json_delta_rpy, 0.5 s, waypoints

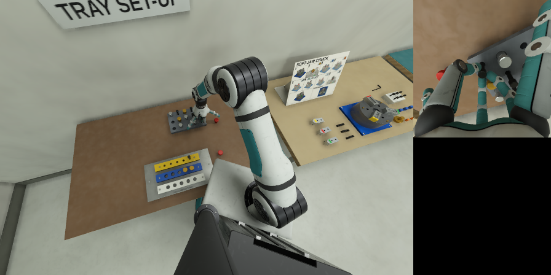R 470 391 65, 0 0 -100, 74 67 0, 17, tips 0 -16 146, 113 -37 129, 10 13 147, -9 13 146, -112 -36 129. Base. Head 18 66. Camera -1 208 875, 39 12 -91, 30 -95 0

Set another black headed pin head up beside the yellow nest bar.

{"arm": {"position": {"x": 0.0, "y": 0.0, "z": 12.0}, "rotation": {"roll": -0.2, "pitch": 0.0, "yaw": 0.1}, "grip": 0.00, "thumb": {"thumb_x": 0.0, "thumb_y": 17.8, "thumb_z": -10.5}, "index": {"index_x": -9.2, "index_y": 3.5, "index_z": 8.2}, "middle": {"middle_x": -9.6, "middle_y": -13.6, "middle_z": -9.4}, "ring": {"ring_x": 9.3, "ring_y": -13.5, "ring_z": -9.5}, "little": {"little_x": 9.0, "little_y": 2.8, "little_z": 8.0}}}
